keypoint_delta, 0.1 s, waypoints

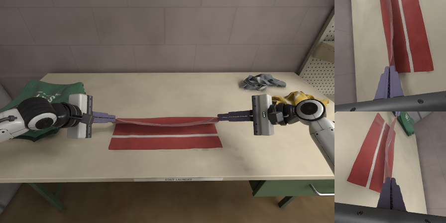R 211 421 466, -71 51 49, -1 -70 72, 2. L -214 419 457, 33 67 66, 1 70 -71, 2. Base. Head 0 40. Camera 1335, 0 64 77, 100 0 0

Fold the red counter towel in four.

R500514487499502496499495502 L500504487501502498501496504 B500500500 E500500
